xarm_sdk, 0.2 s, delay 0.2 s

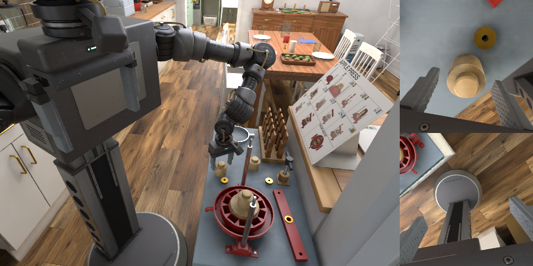R 341 -183 1316, 0 0 -100, 0 -100 0, 110. L 317 307 812, 0 0 -100, -54 -84 0, 70. Base. Camera 607 -345 1502, -42 68 -60, 85 53 1
right.set_servo_cartesian([341.1, -183.1, 1316.0, -179.9, -0.1, 0.0])
right.set_gripper_position(850)
left.set_servo_cartesian([317.3, 307.2, 812.4, 180.0, -0.1, -32.7])
left.set_gripper_position(543)
base.move(0.0, 0.0, 0.0)

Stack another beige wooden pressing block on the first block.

right.set_servo_cartesian([341.1, -183.0, 1316.0, -179.9, -0.1, 0.0])
left.set_servo_cartesian([316.6, 307.4, 796.7, 180.0, -0.3, -32.8])
